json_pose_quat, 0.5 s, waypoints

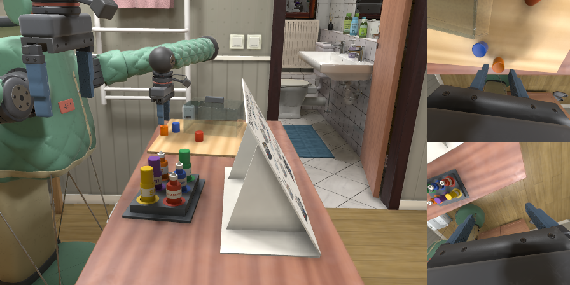R 557 -685 317, 0 0 -100, 0 -100 0, 110. L 459 64 67, 0 0 -100, -5 -100 0, 44. Camera 882 -1206 453, -18 93 -34, 98 19 1
{"right": {"position": [0.557, -0.685, 0.317], "rotation": [0.001, -1.000, 0.000, 0.001], "gripper": 0.110}, "left": {"position": [0.459, 0.064, 0.067], "rotation": [0.002, -1.000, 0.025, 0.001], "gripper": 0.044}}

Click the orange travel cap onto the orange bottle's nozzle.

{"right": {"position": [0.557, -0.684, 0.318]}, "left": {"position": [0.459, 0.065, 0.026], "rotation": [0.002, -1.000, 0.024, 0.002]}}
